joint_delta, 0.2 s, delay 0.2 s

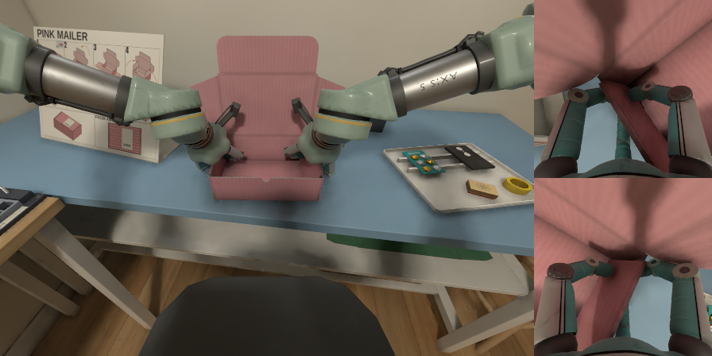R joints 128 25 -124 119 -131 71 -13, 558 -110 33, 64 0 -77, 5 -100 3, 30, tips 0 -23 132, 20 12 133, -20 12 133. L joints 128 28 -127 118 -128 63 -22, 565 116 26, 63 -7 -77, -21 -98 -8, 4, tips 0 16 132, 5 -4 133, -6 -3 132. Torso joints 94. Base. Head 0 41. Camera 108 0 356, 75 0 -66, 0 -100 0

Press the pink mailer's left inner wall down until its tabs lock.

R499498500497502498497498t500500501i500495498m500501500 L478494485546349540604496t500497498i493505494m508504494 B500500500
